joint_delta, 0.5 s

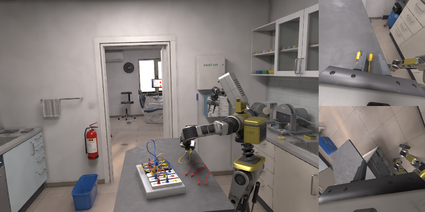R joints 120 52 -86 108 -76 102 -58, 419 -221 289, 24 0 -97, -88 -42 -22, 32. L joints 98 73 -123 122 115 -24 -47, 392 160 42, 27 -71 -65, -94 -35 0, 29. Torso joints 473. Base. Camera -643 1641 679, 67 -73 -15, -74 -67 -4

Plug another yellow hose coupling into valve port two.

L464488486490473550508500 B500500500
